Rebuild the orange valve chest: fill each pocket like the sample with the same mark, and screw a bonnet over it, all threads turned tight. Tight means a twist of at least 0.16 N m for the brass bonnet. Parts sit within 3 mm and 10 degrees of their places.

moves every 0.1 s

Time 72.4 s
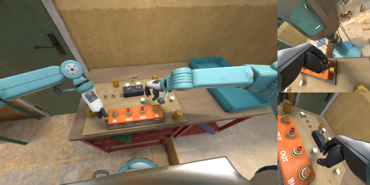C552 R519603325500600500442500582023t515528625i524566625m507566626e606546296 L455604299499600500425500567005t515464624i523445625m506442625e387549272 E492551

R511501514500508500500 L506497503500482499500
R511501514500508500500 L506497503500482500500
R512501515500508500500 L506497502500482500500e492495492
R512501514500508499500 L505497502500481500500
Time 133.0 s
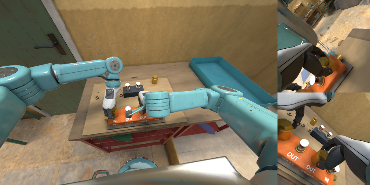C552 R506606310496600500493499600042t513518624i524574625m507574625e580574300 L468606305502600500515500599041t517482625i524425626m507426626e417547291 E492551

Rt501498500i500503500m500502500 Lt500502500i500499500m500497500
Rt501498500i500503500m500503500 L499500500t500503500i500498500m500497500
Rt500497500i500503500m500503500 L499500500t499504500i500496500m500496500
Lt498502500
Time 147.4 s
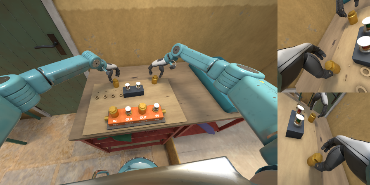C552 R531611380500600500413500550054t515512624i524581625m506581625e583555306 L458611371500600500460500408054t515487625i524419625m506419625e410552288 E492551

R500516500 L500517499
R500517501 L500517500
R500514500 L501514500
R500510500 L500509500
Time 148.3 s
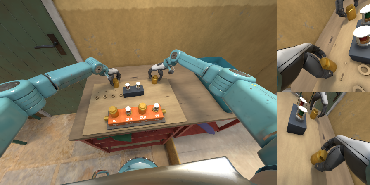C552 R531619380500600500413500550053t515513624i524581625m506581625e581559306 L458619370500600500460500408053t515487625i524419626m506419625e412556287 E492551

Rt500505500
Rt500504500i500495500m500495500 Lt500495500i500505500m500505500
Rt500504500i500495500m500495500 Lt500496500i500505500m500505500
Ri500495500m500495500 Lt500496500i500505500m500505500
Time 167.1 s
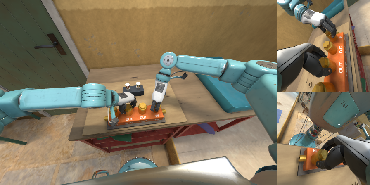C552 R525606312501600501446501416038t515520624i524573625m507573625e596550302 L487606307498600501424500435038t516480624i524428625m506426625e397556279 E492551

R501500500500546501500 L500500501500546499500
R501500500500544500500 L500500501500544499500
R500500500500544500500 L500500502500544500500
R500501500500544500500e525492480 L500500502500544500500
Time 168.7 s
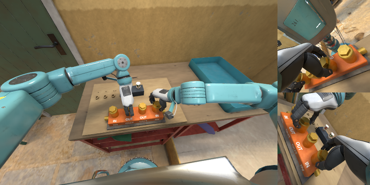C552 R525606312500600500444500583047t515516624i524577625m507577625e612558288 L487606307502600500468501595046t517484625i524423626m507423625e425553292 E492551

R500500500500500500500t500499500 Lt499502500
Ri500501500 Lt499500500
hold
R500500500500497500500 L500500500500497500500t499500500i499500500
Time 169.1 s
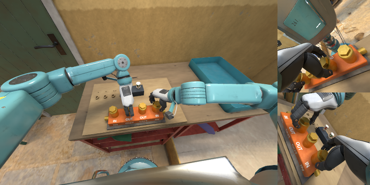C552 R525606312500600500444500583049t515515624i524578625m507578625e612558288 L487606307502600500468501595049t516485625i524421626m507422625e425553292 E492551

R500501499500479499500 L500500500500480500500e482500495
R500501499500461499500 L500500500500462500500
R500500500500454500500 L499500500500454500500
R500499501500455501500 L500500500500454500500e460501484
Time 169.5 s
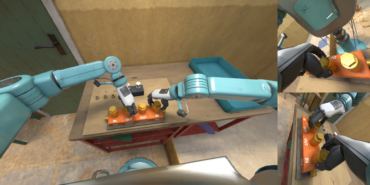C552 R525606312501600500413501550049t515515624i524578625m507578625e616553285 L487606308501600501430500572049t516486625i524421626m507421625e414554289 E492551

R500499501500456501500 L500500500500456499500
R501500501500456500500 L500500500500456499500
R500500500500455500500 L500500499500456499500e472491484
R499500499500455500500 L500500499500456500500
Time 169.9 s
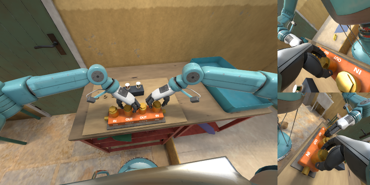C552 R525606312501600500401501488049t515515624i524579625m507578625e613551289 L487606307500600502401500515049t516486625i524421626m507421625e400552282 E492551

R499500499500455500500 L500499499499457499500e484500488
R500500499500455500500 L500500499499456499500e490522487
R500500500500454500500 L500500501500454499500
R500500500500452500500e463500523 L500500502500451500500
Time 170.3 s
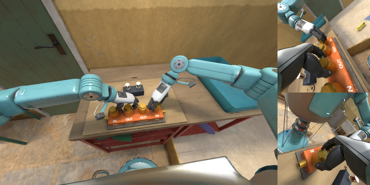C552 R525606312500600500429500430049t515515624i524579625m507578625e601553298 L487606307499600502412500453049t516486625i524421626m507421625e396557277 E492551

R500500500500450500500t500503500i500498500m500497500 L501499501500450500500t500497500i500502500m500502500
R500500501500450500500t500505500i500495500m500495500 L501500501501449500500t500495500i500505500m500505500
R500501500501450499500t500505500m500495500e461496517 L500500501501449500500t500495500i500505500m500505500
R500500500501449499500t500505500i500495500m500496500e463488515 L500500501500449500500t499495500i500505500m500505500
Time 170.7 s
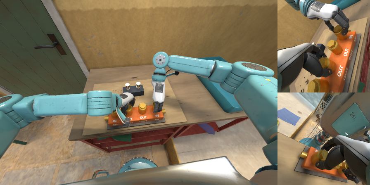C552 R525606312500600500493500400042t515518625i524575625m507574625e585552306 L487606307499600501465501406042t516482625i523425626m507425625e405565281 E492551

R500500500501454500500i500499500m500499500e467477513 L500500500500454500500t500497499i500501499m500501499e544514515
R500500500500487500500t500509499i500498500m500497499e489480505 L500500500500486501500t501491498i500503499m499503498e514494509
R500500500500525499500t500514497i499495499m500495498 L500501500500524501500t502486497i499505499m499506498
R500500500500545500500m500494498 L500500500500546501500i499506499
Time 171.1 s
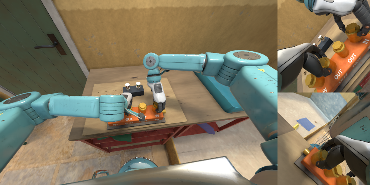C552 R525606312500600500513500401039t514520625i524574625m507573625e580546309 L487606307499600501485500401039t516480624i524427625m506426625e411565283 E492551

R500500499500550500500t502515497i499492499m500492498 L500500500500551501500t500486497i499507499m500507498
R500500499500551500500 L500500500500552500500m500507499
R500500500500551500500 L500500500500552499500
R501500500500548500500i500494499e539498479 L500500500500549499500
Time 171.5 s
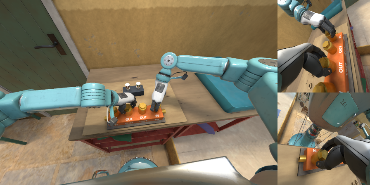C552 R524606312501600500444501417038t515520624i524573626m507573625e596548302 L487606307499600502422500437038t516480624i523427625m506427625e397558278 E492551

R501500500500546501500t502513498m499494499 L500500501500546499500
R501500500500544500500t502512498i499495499 L500500501500544500500
R501500500500544500500t502511498m500495499 L500500501500544500500
R500500500500544500500t502509499i499496499e524491480 L500500501500544500500
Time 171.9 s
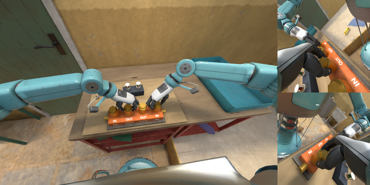C552 R525606312501600500405501469039t514520624i524573626m506573626e610546293 L487606307500600502400500497038t516480624i523427625m506427625e397552280 E492551

R501500500500543500500 L501500501500544500500
R501500499500542500500 L501500501500544500500
R500501499500542500500e511514487 L501500501500544500500
R500501499500543500500e505530489 L501500501500544501500t497487497i500506499
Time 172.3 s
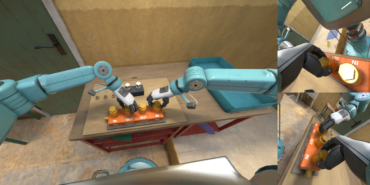C552 R525606312500600499405501530039t514519625i524573625m507573626e616546287 L487606307502600501418501557038t517480624i523427625m506427625e408554286 E492551

R501501500501546500500t501504500i500498500m500498500e497533495 L501500500500547501500t498494499i500503499m500503499
R501501500501549499500t501500500i500501500m500500501 L501500500500549501500t499500500i499500500m499500500
R501500500501526500500t501499500i500501500m500501500 L501500500500525501500t500501500i499499500m500499500
R501500500500487500500t501498500i500502500m500501500 L501500500500486501500t500501500i500498500m500498500
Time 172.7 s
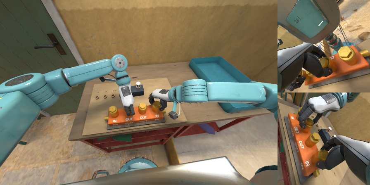C552 R524606312500600500435500576042t514519625i524574625m507575626e614556286 L487606307502600500460501592041t518482624i523426625m505427625e422554291 E492551

R501501500500461499500t500497500i500502500m500501499 L500500500500461501500t499502500i500498500m500497500e466503488
R500500500500454500500t500496500i500503500m500503499 L499500499500455500500t500503500i500497500m500496500
R500500501500455500500i500504500m500504499e499485505 L499500499500455500500
R500500501501457500500t501498500i500502500 L500500500500456500500t499501500i500498500m500498500
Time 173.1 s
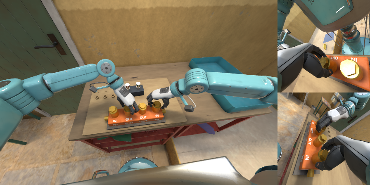C552 R525606312501600499404501527049t514515625i524578625m507578625e616550286 L487606307501600501415500553047t517485624i523423625m506423625e408555286 E492551

R500500501501457500500m500501500 L500500500500456500500
R500500500500456500500t501500500 L500501500500456500500t498500500m501499500e474491486
R499499500499455500500 L500500500500456499500i500499500
R499499499500454500500 L501499499500455499500e488514487
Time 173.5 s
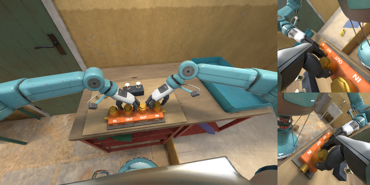C552 R525606313501600500406501465050t515515625i524579626m507579625e609551293 L487606307500600502400500492048t516485624i523422625m506421625e397552280 E492551

R499500499500453500500 L501499499500453499500e495530487
R500500500500452500500 L500500501500450500500
R500500500500451500500t500501500i500499500 L500500502500449500500t500499500m500501500
R500501500500450500500t500505500i500495500m500495500e460498520 L500500501500449499500t500495500i500505500m500505500
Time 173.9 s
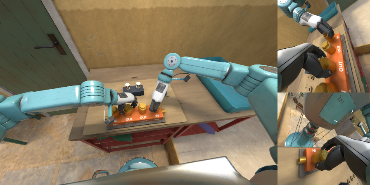C552 R525606312500600500451500413050t515515625i524579626m507579625e595553302 L487606307498600501429500430048t515485624i523422625m507421625e398562277 E492551

R500501500500450500500i500495500 L500500501501448499500
R500500500501450499500t500505500i500495500m500495500 L500500501501448500500t500495500m500505500
R500500500501450499500t500501500i500499500m499500500e465491513 L501500501500449501500t500499500i500499500m500501500e549518517
R500500500501475500500t500506498i500498499m500499499 L501500500500474501500t501494499i500502500m500503499e525497514
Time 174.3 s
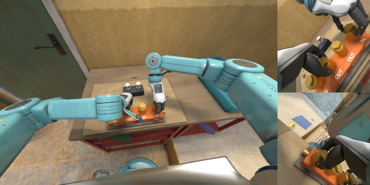C552 R524606312500600500521500402042t516518625i524574626m506574625e579551308 L487606307499600501495501400041t515482624i523426625m507425626e414571282 E492551

R500500500500514500500t500512498i499495499m500496499 L500500500500514501500t501488498i500504499m500505498
R501501500500541500500t500514498i499493499m500495499 L499500500500541501500t501486498i500506499m499507498
R500500499500550500500t502513498e537502487 L499501500500550501500
R500500499500551500500t503515498i499492499m500493499 L499500500500551501500t499486497i499506499m500508498
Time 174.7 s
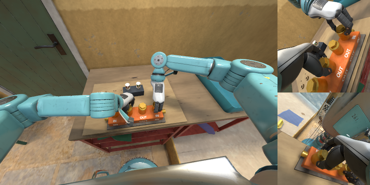C552 R525606312500600500481500402039t514520624i524573625m506573625e587551306 L487606307499600501456500410038t517480624i524427625m506426625e404564280 E492551

R500501500500551500500t503515497 L499500501500551500500
R500500500500549500500e540498479 L499500501500550499500
R501500500500547500500t502514498i499493499m500495499 L500500502500548499500
R501501500500546500500t502512498i499494499m500496499 L500500502500547500500
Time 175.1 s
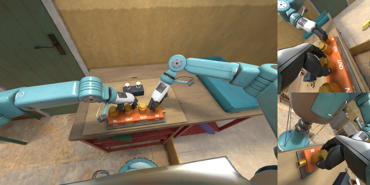C552 R525606312501600500421501438038t515520624i524573626m507573625e603550297 L487606307499600502408500461038t516480624i523427625m506426625e395556277 E492551

R501501500500546501500t502511498 L500500502500546500500
R501501500500546501500t502509499i500495499m500497499 L500500502500546499500
R500501499500545500500e521491482 L501500502500546499500
R500501499500544500500e515497485 L501500502500545500500
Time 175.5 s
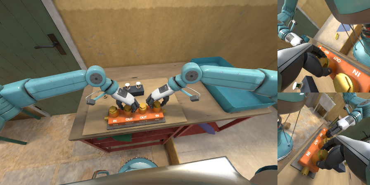C552 R525606313501600500400501500039t515520625i524573625m507573625e614548289 L487606307501600502403500525038t517480624i523427625m507426625e401554282 E492551

R500501499500544500500t503509498i499495499m500496499e510515486 L502500502500545500500
R500501499500545500500e503525490 L502500502499546500500t498488498i500505500m500507499
R500501499501547500500t501504500i500498500m500498500 L502500502499548499500t499494499i500502500m500503499
R500501500501549500500t500499500i501500500m500501500 L502500501500549499500t499500500i499500500m500499500
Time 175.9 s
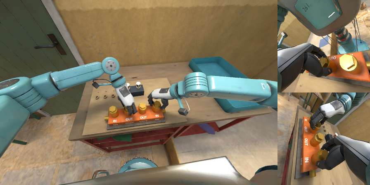C552 R525606312501600499420501561039t514520624i524573625m507574625e616555285 L487606307501600500439501579038t517480624i524427625m507426625e416555289 E492551

R500500500501536501500i500501500 L502500501500537500500t500501500i499499500
R500500500501517501500t501498500i500502500m500502500 L502500501500518500500t499501500i500498500m500498500
Rt501498500i500502500m500502500 Lt499502500i500498500m500497500
Rt500496500i500504500m500504500 Lt499503500i500497500m500497500
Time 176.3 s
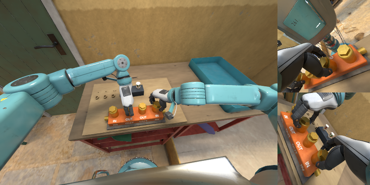C552 R525606312500600500444500583044t514517624i525575626m507576625e612559287 L487606307502600500468501595043t517482624i523425625m507424625e425554292 E492551

Rt500496500m500503500
Rt500498500 Lm500498500
R500500500500487500500i499501500 L500500500500487500500t499501500
R500500500500467499500t501500500 L500500500500467500500i500499500
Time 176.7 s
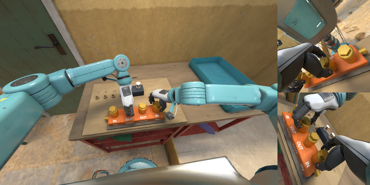C552 R524606312500600500439500579050t514514624i524579626m507579625e613559287 L487606307502600500462501593048t517485624i523423625m507421625e423555292 E492551

R500500500500456499500 L500500499500456500500e460503486
R500499500500454501500 L500500499500454500500t499500500
R501500500500455501500e500485504 L500500500500455500500
R501500501500455500500 L500500500500455499500
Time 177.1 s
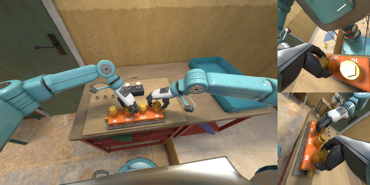C552 R525606312501600500404501526050t515514624i524579625m507579625e616552285 L487606307500600502414500551048t516485624i523422625m507421625e407556285 E492551

R499500501500454500500 L499500500500455499500i501499500
R499500499500453500500 L499500500500455499500
R499499499500453500500 L500500499499454499500
R500500499500452500500 L501499499499453499500e490518487
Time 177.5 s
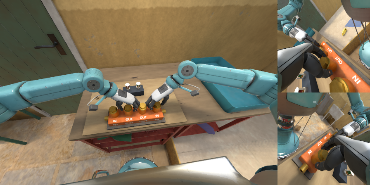C552 R525606312501600500408501461050t515514624i524579625m507579625e608553293 L487606307500600502401500487049t515485624i524421625m507421625e396554279 E492551

R500500500500450500500 L501500500500451500500e499530489
R500500500500449500500 L500500501500449500500
R500500500500449500500t500503500i500498500m500498500e459498523 L500499502501449500500t500498500i500502500m500502500
R500501500500449499500t500505500i500495500m500495500 L500500501501449500500t500495500i500505500m500505500
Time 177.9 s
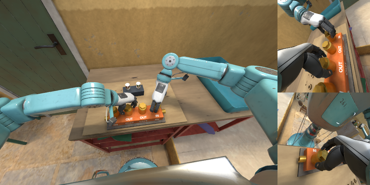C552 R525606312499600500458500409049t515515624i524578626m507579625e593554303 L487606307499600501433500425048t515485624i524421625m507421625e399565277 E492551

R500500500501449499500t500505500i500495500m500495500 L501500502501449500500
R500500500501450500500t500505500i500495500m500495500e463490514 L501500501500449500500t500495500i500505500m500505500
R500500500500454500500t500501500i500499500m500499500e468476513 L500500500500453500500t500498500i499501500m500501500e544511515
R500500500500486499500t500506499i500498499m500498499e489479506 L500500500500486501500t501492499i499502500m500503499e512492510
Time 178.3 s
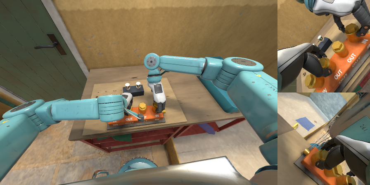C552 R524606312499600500528500404041t516518625i524574626m507574626e578549309 L487606307500600500499500400041t515481625i524426625m507425626e415573282 E492551

R500501500500525499500t500512498i500495499m500496498 L500501500500525501500t501487498i499504499m499506498
R500501500501546500500t500514497i499494499m500494498 L499501500500546501500t501487497i500505499m499507498
R500500499500550500500t501515497i499492499m499493498 L499500500500551501500t500485497i500507499m500508498
R500500500500551500500 L499500501500552500500t499486497
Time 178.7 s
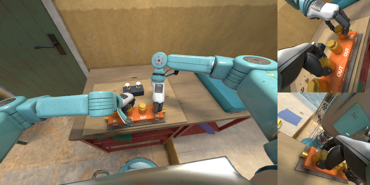C552 R525606312501600501478501403039t515520624i524572625m507573625e588548306 L487606307498600501451500413038t517479624i524427625m506426625e403566279 E492551

R500500500500551500500 L499500501500552500500
R500500500500549501500e540498478 L500500501500550499500
R500500500500547501500 L500500501500549499500
R500500500500546500500 L500500502500548499500
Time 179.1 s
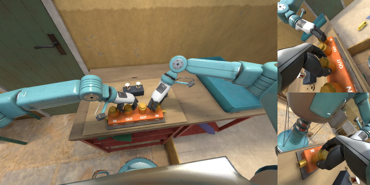C552 R525606312501600500419501441038t514520624i524572625m506573625e604548297 L487606307499600502405500467038t516480624i524428625m506427625e396557277 E492551

R500500500500546500500 L500500502500547500500
R500500500500545501500e524491480 L500500502500546500500
R500500501500544501500 L501500502500545499500
R500500500500543500500t503514498e514502486 L501500502500544499500
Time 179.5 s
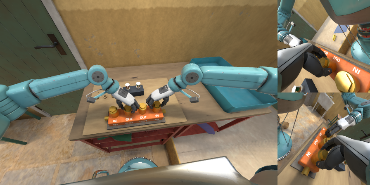C552 R525607312501600500400501503038t514520624i524572625m506573625e614545289 L487607307501600502405500532038t516480624i524428625m507427625e403556283 E492551

R500501500499543500500e508518488 L501500502500544500500
R501501500499544500500t503512498i499494499m500494499e503525491 L502500501500545500500t498488498i499505499m500506499
R501500500500547500500t501505499i500498499m500498499 L502500501500547500500t499495500i500502500m500502500
R501500500500547500500t500499500i500501500m500500499 L502500501500547500500t500501500i500499500m500499500
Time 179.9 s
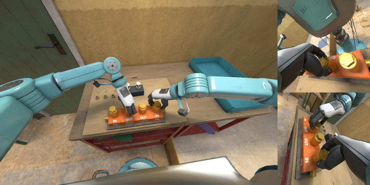C552 R525607312501600499421501562039t514520624i524573625m506574625e616553286 L487606307502600501444500583038t517481624i524428625m507427625e418556290 E492551

R500500501500519501500t500498500m500501500 L502500501500518500500t500501500i500499500
R500501501500480500500t500498500i500501500m500501500 L501500501500480500500t499501500i500498500m500498500
R501501500500459499500t500498500i500502500m500502500 L500500500500458500500t499502500i500498500m500497500e463504487
R500500500500455500500t500496500i500503500m500503500e505481500 L500500500500454499500t500503500i500497500m500496500
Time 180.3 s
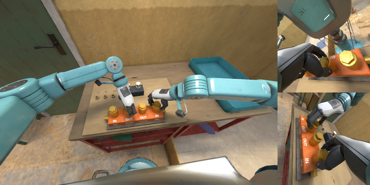C552 R525607312501600499415501553043t514518624i524575625m506576625e616553285 L487607307501600501435500576043t516483625i524425625m507424625e416557289 E492551

R500499501500456500500t500497500i500503500 L500500500500455499500
R500499501501457500500 L500499500499456499500i500497500
R500500500500457500500 L500500500499456499500t499501500
R500500500500455500500t501500500 L500500500500455500500i499499500
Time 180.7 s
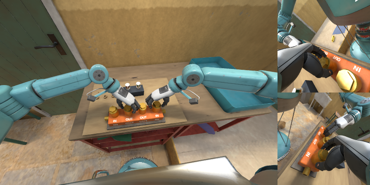C552 R525607313501600500400501494049t514515624i524578625m506578625e613549289 L487607308501600502402500521048t516485625i524422625m507422625e401557281 E492551

R499500499500454500500 L500500499500454500500t499500500e480500486
R499500499500452500500 L501499499500452499500e489519485
R500500500500451500500 L501500500500449499500
R500500500500450500500 L500500501500448500500e508527495
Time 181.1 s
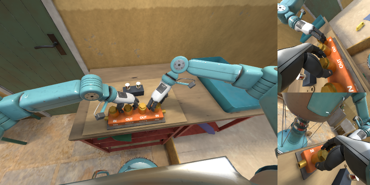C552 R525607312500600500427501432049t515515624i524578625m506578625e601551298 L487607307499600502411500454049t516485625i524422625m507422625e396562276 E492551

R500500500500450500500t500503500i500497500m501498500 L500499501500448500500t500497500i500503500m500503500
R500500500500450500500t500505500i500495500m501496500e460497520 L500500501500448499500t500495500i500505500m500505500
R500500500501450500500t500505500i500495500m500496500 L500500502501448500500t500495500i500505500
R500501500501450499500t500504500i500496500m500496500 L500500501500448501500t500495500i500504500m500504500
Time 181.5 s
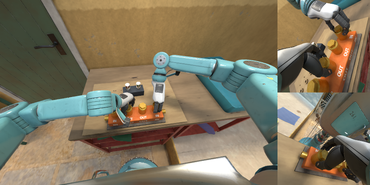C552 R525606312499600500491500400042t515518624i524574625m507575625e585551306 L487606307499600501466501406041t515482625i524426625m507425625e407572278 E492551

R500501500501457499500i500499500m499500500e468487511 L501500500500455501500i500501500m500501500e544515512
R500500500500491499500t500509498i499497499m500498499 L500501500500489501500t501491498i500503499m500503499
R500500500500527500500t500514498i499494499m500496499e518494496 L500501500500527501500t502486497i499505499m499506498
R500501500500546500500m500495499 L500501500500546501500t501487497
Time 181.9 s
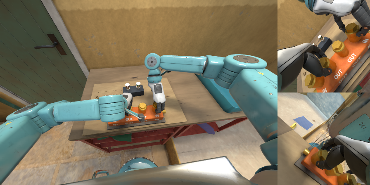C552 R525607312500600500508500400039t515519624i524573625m506574624e581548308 L487606307499600500484500401039t516480624i524427625m506426625e412574280 E492551

R500500499500550500500t501515498i499493499m500494499 L500500500500551500500t500486497i499507499m500508498
R500500499500550500500i499492499 L500500500500552500500e464476489
R500500500500549500500t502515497m500494499 L499500500500551500500i500507499
R500500500500549500500t502514497i499494499 L500500501500550499500
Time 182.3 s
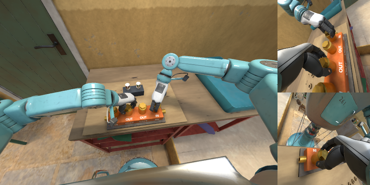C552 R525607312501600500440501420038t514520625i524572625m506573625e597549301 L487607307498600502422500437038t516480624i523427625m506427625e398565276 E492551

R500501500500548501500t502512498i499495499m500495499 L500500501499549499500
R500501500500547501500t502511498m500496499 L500500501500548499500
R500500500500547500500t502510498 L500500501500547500500
R500500500500546500500i499495499 L500500501500546500500
